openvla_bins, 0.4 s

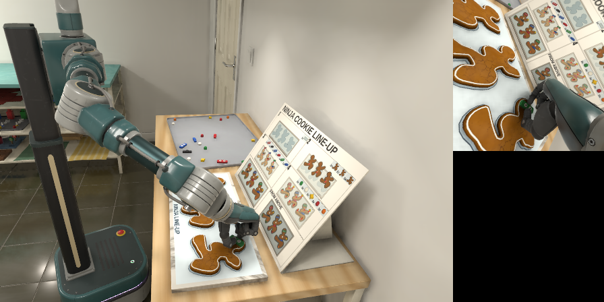R 29 225 720, 10 94 33, 68 -31 66, 3, tips 18 34 106, 19 59 108, 6 45 65, -10 42 58, -22 41 52. Base. Camera 554, 5 -88 -46

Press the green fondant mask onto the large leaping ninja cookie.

129 127 127 128 128 128 10 127 125 129 127 132 130 128 128 128 128 128 128 128 128 128 128 128 128
